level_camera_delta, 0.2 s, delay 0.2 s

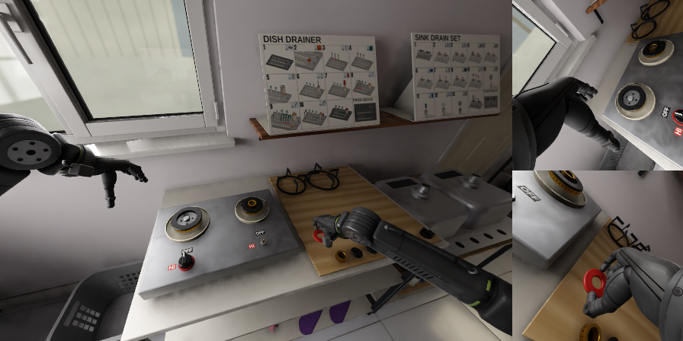R 220 518 359, 0 100 0, -23 0 97, 26, tips 14 13 91, 13 66 91, 5 37 53, -8 36 47, -18 35 43. L -326 287 333, 0 100 0, -23 0 -97, 81, tips 13 10 103, 18 -89 104, 3 -90 105, -11 -90 102, -24 -88 86. Base. Camera 1373, 0 56 83, 100 0 0

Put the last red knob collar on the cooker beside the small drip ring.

R385482491500463501485t499505498i500495499m500500500r500500500l500500499 B500500500
